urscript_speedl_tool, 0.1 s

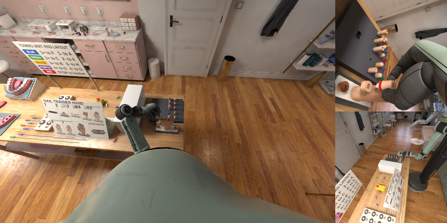R -71 707 443, 55 82 -15, 36 -7 93, 5, tips 19 40 148, 21 73 150, 8 54 76, -14 52 68. Base. Head -6 55. Camera 1722, 0 82 57, 100 0 0

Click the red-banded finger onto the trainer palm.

speedl(in_tool([0.026, -0.010, 0.040, 0.03, 0.00, 0.02]), a=5)
rq_move(255)
set_thumb([0.000, 0.000, 0.000])
set_index([0.000, 0.000, 0.000])
set_middle([0.000, 0.000, 0.000])
set_ring([0.000, 0.000, 0.000])
set_base([0.000, 0.000, 0.00])
set_head([0.00, 0.00])
